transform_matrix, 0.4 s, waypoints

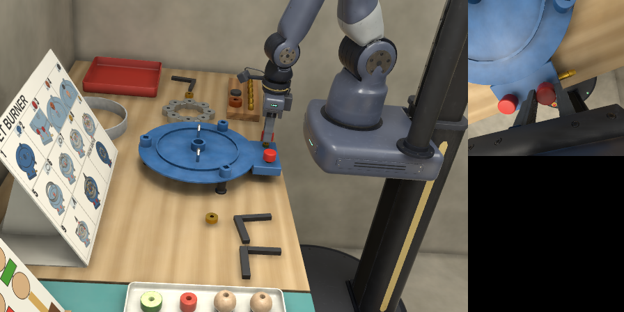R 283 52 89, 1 0 -100, -11 -99 0, 31. Base. Camera 486 1201 701, -9 -86 -51, -99 4 11
matrix: 0.994 -0.106 0.005 0.283 -0.106 -0.994 -0.002 0.052 0.006 0.001 -1.000 0.089; gripper: 0.031
base: 0.000 0.000 0.000

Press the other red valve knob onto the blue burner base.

matrix: 0.711 -0.703 0.001 0.282 -0.703 -0.711 0.001 0.052 0.000 -0.001 -1.000 0.083; gripper: 0.000
base: 0.000 0.000 0.001
